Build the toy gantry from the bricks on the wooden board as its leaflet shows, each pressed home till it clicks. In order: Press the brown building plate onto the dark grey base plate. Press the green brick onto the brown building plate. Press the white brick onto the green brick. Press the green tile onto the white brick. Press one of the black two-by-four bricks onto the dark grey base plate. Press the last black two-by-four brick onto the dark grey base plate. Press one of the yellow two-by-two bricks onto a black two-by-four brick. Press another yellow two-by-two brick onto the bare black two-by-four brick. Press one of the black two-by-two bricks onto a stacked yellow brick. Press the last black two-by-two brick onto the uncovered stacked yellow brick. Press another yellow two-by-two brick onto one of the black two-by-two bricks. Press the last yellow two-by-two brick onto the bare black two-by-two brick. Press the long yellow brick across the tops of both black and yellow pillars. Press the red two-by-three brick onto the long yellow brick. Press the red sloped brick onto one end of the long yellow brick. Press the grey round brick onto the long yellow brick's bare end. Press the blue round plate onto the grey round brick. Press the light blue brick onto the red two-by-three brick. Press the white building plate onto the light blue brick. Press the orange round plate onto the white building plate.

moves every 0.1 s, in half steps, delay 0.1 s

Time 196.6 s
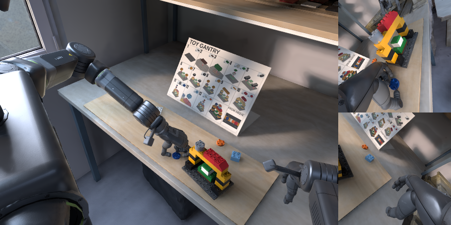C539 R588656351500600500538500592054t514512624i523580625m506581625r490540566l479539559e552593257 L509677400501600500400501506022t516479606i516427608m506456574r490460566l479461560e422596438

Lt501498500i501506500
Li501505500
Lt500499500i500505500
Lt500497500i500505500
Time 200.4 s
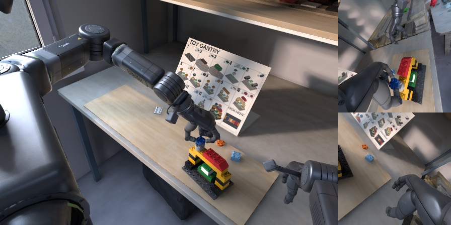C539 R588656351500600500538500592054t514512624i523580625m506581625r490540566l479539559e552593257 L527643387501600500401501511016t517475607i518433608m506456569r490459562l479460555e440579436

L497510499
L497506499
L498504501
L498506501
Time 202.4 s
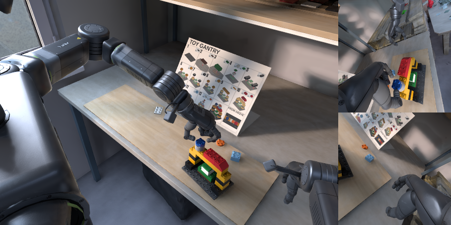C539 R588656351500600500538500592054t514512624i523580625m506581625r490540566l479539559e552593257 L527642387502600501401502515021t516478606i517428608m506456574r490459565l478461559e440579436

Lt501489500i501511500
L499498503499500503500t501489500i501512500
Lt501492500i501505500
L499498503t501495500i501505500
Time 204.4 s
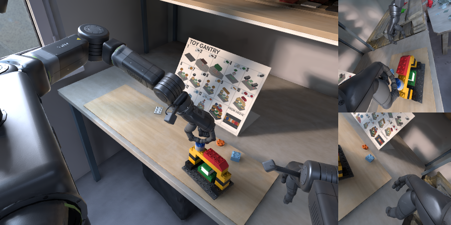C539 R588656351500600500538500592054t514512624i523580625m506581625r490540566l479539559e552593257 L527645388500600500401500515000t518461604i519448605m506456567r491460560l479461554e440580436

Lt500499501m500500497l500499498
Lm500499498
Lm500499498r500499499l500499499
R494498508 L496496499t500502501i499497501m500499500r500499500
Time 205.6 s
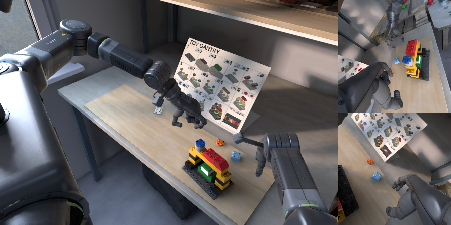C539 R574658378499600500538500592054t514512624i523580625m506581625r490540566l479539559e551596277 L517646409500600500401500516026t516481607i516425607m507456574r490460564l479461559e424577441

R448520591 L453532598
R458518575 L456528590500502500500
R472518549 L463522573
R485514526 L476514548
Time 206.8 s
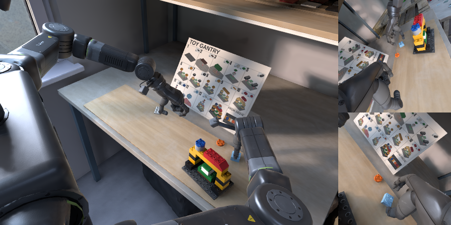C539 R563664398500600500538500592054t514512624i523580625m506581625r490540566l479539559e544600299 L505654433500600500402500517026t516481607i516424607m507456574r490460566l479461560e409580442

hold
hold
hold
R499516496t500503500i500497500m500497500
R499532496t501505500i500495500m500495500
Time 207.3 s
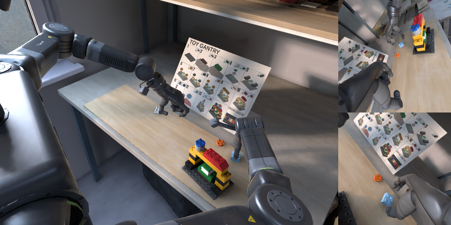C539 R564664398500600500538500592054t515512624i523580625m506581625r490540566l479539559e544600299 L505654433500600500402500517026t516481607i516424607m507456574r490460566l479461560e409580442

R499536496m500495500
R499522498t500505500i500495500m500495500
R499512496t500504500i500495500m500495500
Rt500504500i500495500m500495500
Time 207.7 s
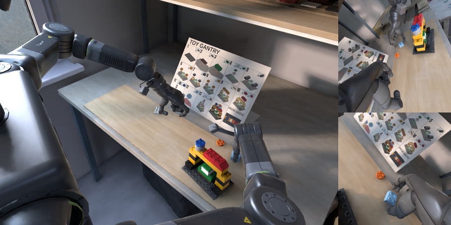C539 R564670398499600500538500592044t515517624i523575625m506576625r490540566l479539559e542603300 L505654433500600500402500517026t516481607i516424607m507456574r490460566l479461560e409580442

Rt500504500i500495500m500495500
Rt500504500i500495500m500495500
Rt500504500i500495500m500495500
Rt500505500i500495500m500495500
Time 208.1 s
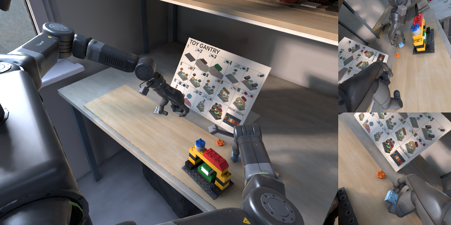C539 R564671398500600500538500592033t515522624i523569626m506569625r490540566l479539559e542604300 L505654433500600500402500517026t516481607i516424607m507456574r490460566l479461560e409580442

Rt499500500i500494500m500495500
Rt500506499i500497499m500498499
Rt501516496i499494498m500495497r500500498l500501498
Rt503526493i499491497m499492496r500500497l501500497
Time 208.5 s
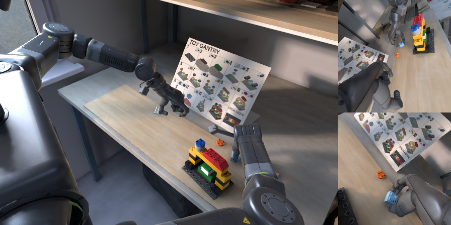C539 R564671398500600500538500592029t515522625i524565626m506566625r490540566l478539559e542604300 L505654433500600500402500517026t516481607i516424607m507456574r490460566l479461560e409580442

Rt503525492i499489496m499490496l501501497
R499490498t502525493i498487496m499488496r500500497l501501497 L496498506
R499476498i498487496r500500497 L488502521
R496452495l500500498 L477510546500502500500
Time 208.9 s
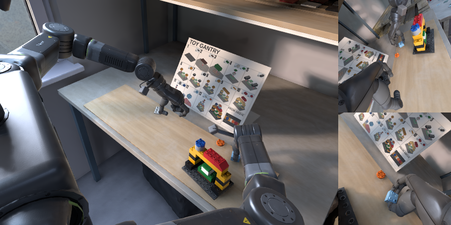C539 R564670398500600500538500592026t515525624i523566625m506566625r490540562l479540556e543603299 L505654434500600500402500517026t516481607i516424607m507456574r490460566l479461560e408580442

R491428491500502500500r500500497l500500498e521460480 L465520571
R478410480500512500500 L456528590500502500500
R466402467500524500500r500501497l500501498 L453536598
R451404455500532500500 L454538596500502500500e492524496
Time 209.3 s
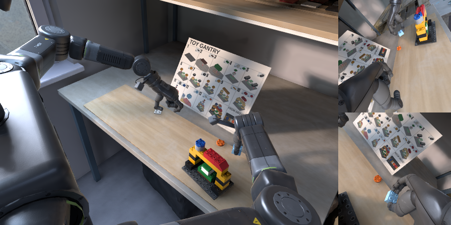C539 R561655395500600500543500590026t515525624i523566625m506566625r490540559l479540553e548595294 L498659449500600500402500519026t516481607i516424607m507456574r490460566l479461560e403584441

R442412446500538500500 L458540590e505526496
R434424440500540500500r500501498l500501498 L467536570502502499500e512524498
R428434436498542501500 L477532546
R428452436499538503500 L489520523
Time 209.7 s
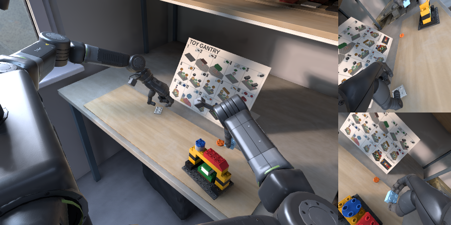C539 R549639385501600501565499576026t515525624i523566625m506566625r490542557l478542551e551589287 L490668466500600499402500519026t516481607i516424607m507456574r490460566l479461560e404589441

R436476441499530503500r499501499 L496508508
R454502456498520501500e500500500
R475520477498510501500e499506503
R493522492 L499496498
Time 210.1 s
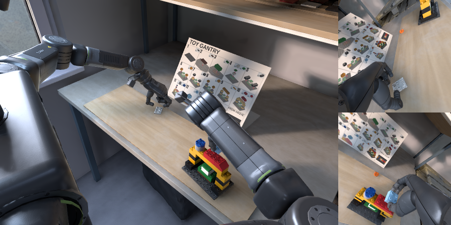C539 R538635376500600501577500564026t515525624i523566625m506566625r490542556l478542550e551588286 L489670468500600500402500520026t516481607i516424607m507456574r490460566l479461560e405590441

R497514497
hold
hold
hold
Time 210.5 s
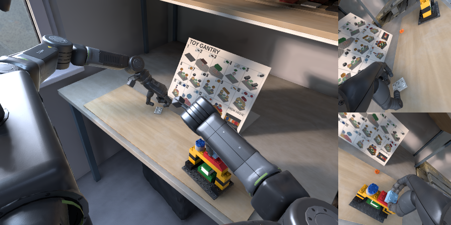C539 R537638375500600500578500562026t515525624i523566625m506566625r490542556l478542550e551590286 L489670468500600500402500520026t516481607i516424607m507456574r490460566l479461560e405590441

R499500498500502500500
R499502496498504501500
R499504496497504499500
R497504497
R497506497
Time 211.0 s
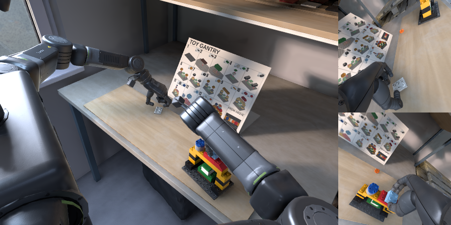C539 R537639375500600499579501561026t515525624i523566625m506566625r490542556l478542550e551590287 L489670468500600500402500520026t516481607i516424607m507456574r490460566l479461560e405590441

R499508496
R501510496
R501512496
R501516496
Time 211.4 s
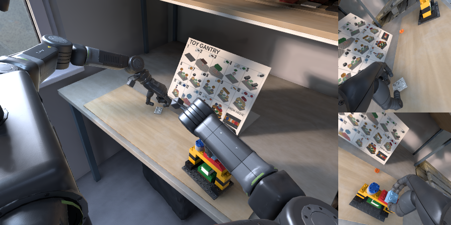C539 R537640375501600499579500561026t515525624i523565625m506566625r490542556l478542550e551591287 L489670468500600500402500520026t516481607i516424607m507456574r490460566l479461560e405590441

R499522496
R498524494
R500526494
R500522494
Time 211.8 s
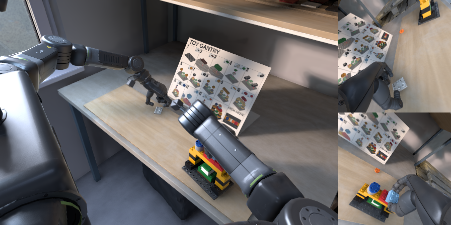C539 R537641375501600500579500561026t515525624i523565625m506565625r490542556l478542550e550592287 L489670468500600500402500520026t516481607i516424607m507456574r490460566l479461560e405590441

hold
hold
hold
hold
R501504496
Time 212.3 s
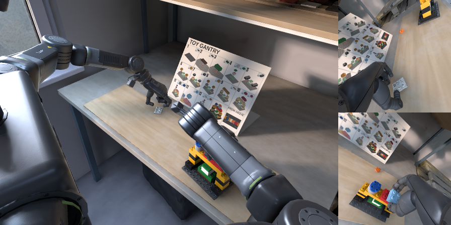C539 R537643375501600499579500561026t515524624i523565625m506565625r490542556l478542550e550592287 L489670468500600500402500520026t516481607i516424607m507456574r490460566l479461560e405590441

R501500497
R501496497
hold
R501498497499500498500
R499504496
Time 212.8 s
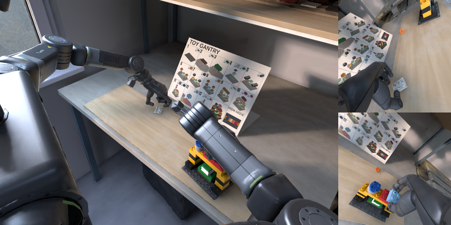C539 R537642375500600499579500561026t515524624i523565625m506566625r490542556l478542550e550592287 L489670468500600500402500520026t516481607i516424607m507456574r490460566l479461560e405590441

R499506496
R499510496
R498514494
R498516494t504525492r500501500
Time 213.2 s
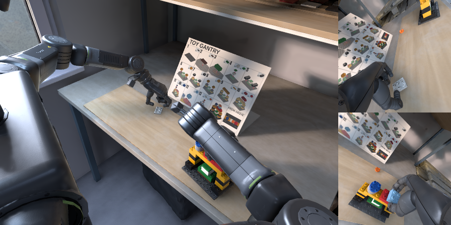C539 R537643375501600499579500561026t514524624i523565625m506566625r490542556l478542550e550593287 L489670468500600500402500520026t516481607i516424607m507456574r490460566l479461560e405590441

R498516494
R498520494
R498522494
R499498498500500500500
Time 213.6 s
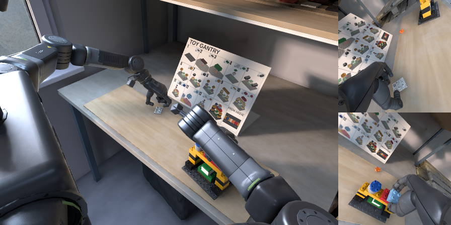C539 R537644375502600499579499561026t515525624i523565625m506566625r490543556l478542550e550593287 L489670468500600500402500520026t516481607i516424607m507456574r490460566l479461560e405590441

R499494498498500501500
hold
hold
hold
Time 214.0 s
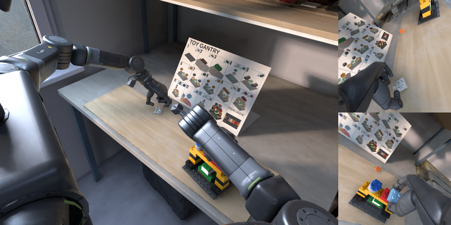C539 R537644375501600498579500561026t516525624i523565625m506566625r490543556l478542550e550593287 L489670468500600500402500520026t516481607i516424607m507456574r490460566l479461560e405590441

hold
hold
hold
R499496496501500502500t501520495i499489497m500491497 L499512496
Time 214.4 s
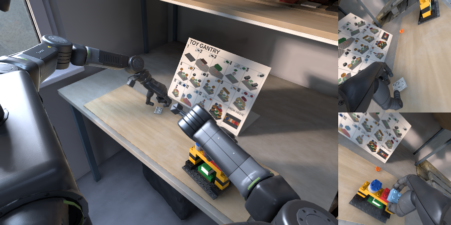C539 R537644375501600498579500561026t516525624i523566625m506566625r490543556l478542550e550593287 L489670468500600500402500520026t516481607i516424607m507456574r490460566l479461560e405590441

R499494496t500508499i499496499m500496499 L499526496
R499494496t500499500i500501500m500501500 L499532496
R499492496t500499500 L501526497
R499482496t500499500i500502500m500502500 L499516498
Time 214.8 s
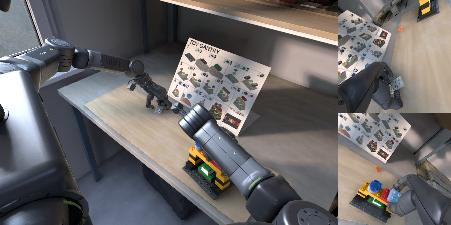C539 R537643374501600498579500561030t516522625i523567626m506567625r490543556l478542550e550593287 L489676468500600500402500520026t516481607i516424607m507456574r490460566l479461560e407593440

R501468496t500499500i500502500m500502500 L499508496
R513450489t500496500i500506500m500506500r500499501l500500501 L499502498
R528442482t500493499i500508500m500508500r500498504l500498504
R542462475t500495500r500499503l501497504
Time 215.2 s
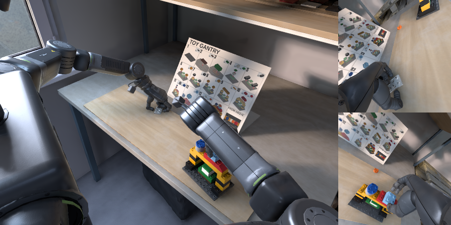C539 R539636373501600499579500561036t516520625i524571626m506571625r490543556l478542551e551591286 L489677468500600500402500520026t516481606i516425607m507456574r490460566l479461560e407594440

R549488471t500499500r500499506l501499503 Li500500501
R535502480l501500502
R514502491r500500502l500500502e503494489 Li500500501
R499500498r500500502
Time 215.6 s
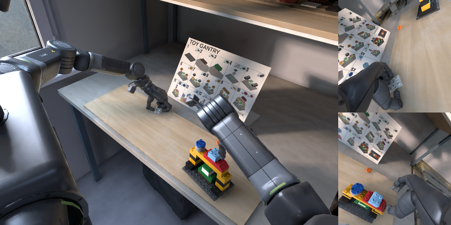C539 R547634369500600499579501561044t516517624i523576626m506576625r490541562l478540556e553588279 L489677468500600500402500520025t516481607i516425607m507456574r490460566l479461560e407594440

Rr500500502l500500502
hold
Rr500500502l501500502 Lt500495500i500505500
hold
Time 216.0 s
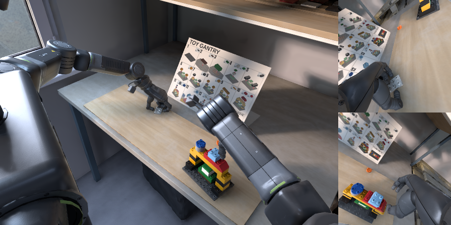C539 R546634369501600498579500561044t516517625i523576626m506576625r490541565l478540558e553587279 L489677468500600500402500520025t516480607i516426608m507456574r490460566l479461560e407594440

Rr500499501
Rr500499501l500500501 Li501505500
Li501505500
Lt501498500i501505500
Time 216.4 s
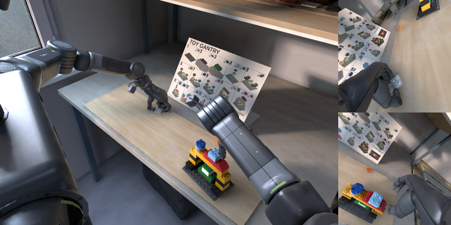C539 R547634369501600498579500561044t516517625i523576626m506576625r490540566l479539559e553587279 L489677468500600500402500520018t516476607i517431607m507456574r490460566l479461560e407594440

Lt501501500i499500500
Lt500499499i500502499m500500498r500500499l500500499
Lm500500497r500500497l501500497
Lt500497499i500503499m500500497
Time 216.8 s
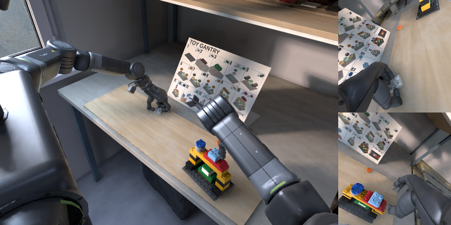C539 R546634369501600499579500561044t516517625i523576626m506576625r490540566l478539559e553587279 L489677468500600500402500520017t517476606i517432607m507456573r490460565l479461559e407594440

Lm500500497r500500497
Lm500500497r500500497l500500497
Li500503500m500500497
R503498495 Lm500500497r500499498l500499498
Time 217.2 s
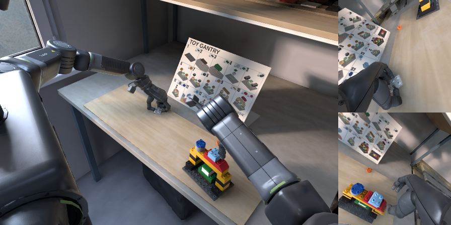C539 R546634369501600499579500561044t516517625i523576626m506576625r490540566l478539559e553587279 L489677468500600500402500520016t517475606i517432607m507456569r490460561l479461556e407594440

R515502489 L501490496m500500497l500499499
R532508481 L501480496
R558518466 L503466491r499499499l500499499
R578530455 L508458480500498500500
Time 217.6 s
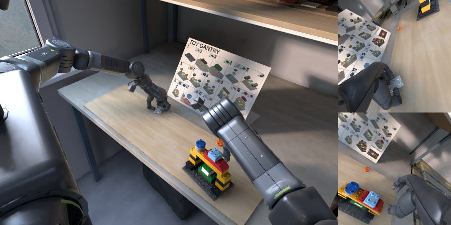C539 R551635367501600498579500561044t516517625i523576626m506576625r490540566l478539559e553588277 L489675468500600500402500520015t517475606i517432608m507456566r490459560l479460554e406593440

R592538446503500501500 L516454465500492500500
R592542446e498508437 L523454450500488500500
R594544446e497506446 L532452432500484500500
R592544448e496508455 L537454420500482500500e502456506
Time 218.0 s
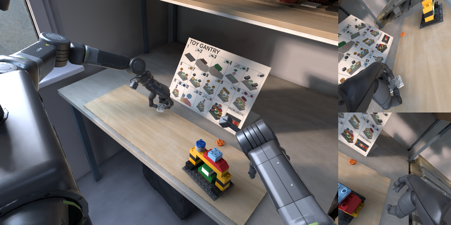C539 R571644356500600499579501561044t516517625i523576626m506576625r490540566l478539559e553590262 L494665459500600500401500512015t517475606i517432608m507456566r490459559l478459554e403586441

R587544450502500499500e494512462 L544456410500478500500
R578544455e494510468 L546456404500474500500
R556538466 L549458399498472501500
R535528478 L549460399498472501500
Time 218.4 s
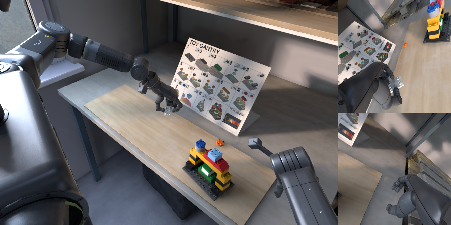C539 R586652348500600500579500561044t516517625i523576626m506576625r490540566l478539559e552592256 L502658443500600500400500498015t517475606i517432608m507456566r490459559l478459554e405579442

R511514490 L547462402500470500500i501504498
R503504497 L549460401499470498500
L550460403499470498500
L547460402500470500500
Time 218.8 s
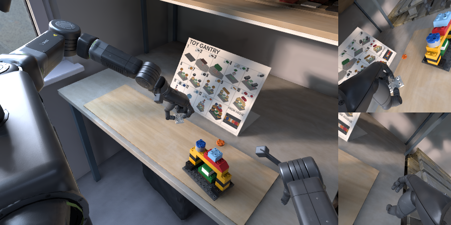C539 R589656347500600500579500561044t516517625i523576626m506576625r490540566l478539559e552593255 L512650423500600500402500479015t517475606i517433608m507456566r490459559l478459554e415578442

L549460401500470500500
L549460401500472500500e602492477
L547462402500472500500e611490465
L547460400500472500500e614488456
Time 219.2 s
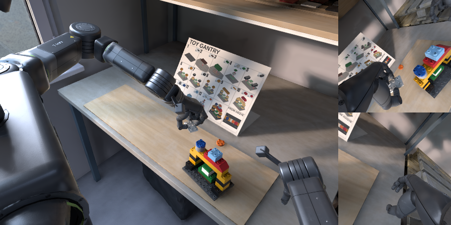C539 R589655347500600500579500561044t516517625i523576626m506576625r490540566l478539559e552593255 L522643403500600500408500460015t517475606i518433608m507456566r490459559l478459554e432579439

R497498499 L547464400500474500500e609494449
L545468403500476500500e608490439
L542478412500480500500
L535490427500484500500
